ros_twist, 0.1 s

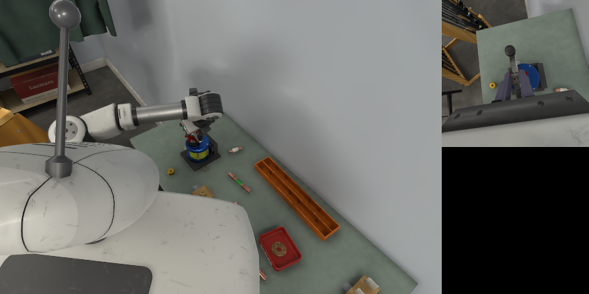R 700 0 160, 41 39 -83, 70 -72 1, 18. Camera 28 -186 826, 67 8 -74, 11 -99 -1

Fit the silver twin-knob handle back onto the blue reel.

twist: {linear: {x: -0.001, y: -0.001, z: -0.010}, angular: {x: 0.00, y: 0.00, z: 0.00}}
gripper: {position: 0.000}
